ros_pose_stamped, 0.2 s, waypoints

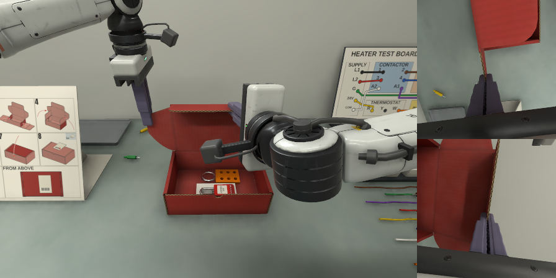R 548 -58 246, 95 15 -26, 26 0 97, 2. L 593 156 192, 6 0 -100, -100 -1 -6, 2. Base. Head 0 36. Camera 158 0 445, 81 0 -59, 0 -100 0
right_pose: {position: {x: 0.5482, y: -0.0578, z: 0.2459}, orientation: {x: 0.527, y: 0.592, z: 0.471, w: 0.387}}
right_gripper: {position: 0.0020}
left_pose: {position: {x: 0.5930, y: 0.1557, z: 0.1916}, orientation: {x: -0.709, y: 0.704, z: -0.020, w: 0.020}}
left_gripper: {position: 0.0020}
base: {forward: 0.0000, left: 0.0000, turn_left: 0.000}
head: {pan: 0.000, tilt: 0.627}

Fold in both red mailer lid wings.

right_pose: {position: {x: 0.5479, y: -0.0577, z: 0.2393}, orientation: {x: 0.496, y: 0.561, z: 0.505, w: 0.429}}
right_gripper: {position: 0.0001}
left_pose: {position: {x: 0.5925, y: 0.1562, z: 0.1915}, orientation: {x: -0.709, y: 0.705, z: -0.017, w: 0.018}}
left_gripper: {position: 0.0000}
